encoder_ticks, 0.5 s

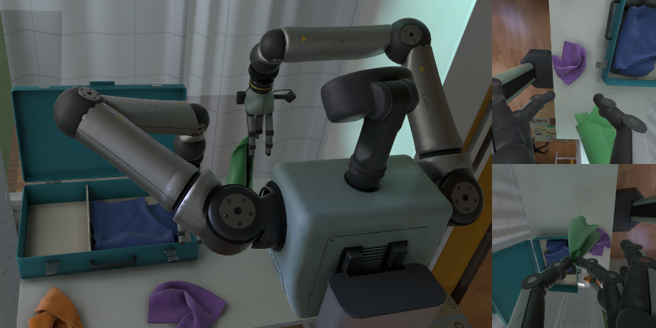R joints 136 -2 -112 89 -70 38 0, 507 57 569, 14 -4 -99, -99 0 -14, 1, tips 0 -11 144, 23 77 145, 0 8 145, -23 82 144. L joints 120 50 -125 130 -69 7 -17, 413 245 370, 1 -1 -100, 100 -3 1, 60, tips 0 40 145, 23 -103 129, 0 -38 147, -23 -102 130. Torso joints 935. Base. Camera -588 480 1320, 75 -29 -59, -27 -96 13
3591,2027,776,3064,1254,2477,2048,1,0,-11,144,23,77,145,0,8,145,-23,82,144,3413,2620,623,3528,1264,2126,1860,60,0,40,145,23,-103,129,0,-38,147,-23,-102,130,935,0,0,2048

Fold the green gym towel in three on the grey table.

3591,2027,776,3065,1254,2477,2048,0,0,0,139,23,77,145,0,-7,137,-23,82,144,3413,2620,623,3528,1264,2126,1860,61,0,41,145,23,-103,129,0,-38,147,-23,-103,129,935,0,0,2048
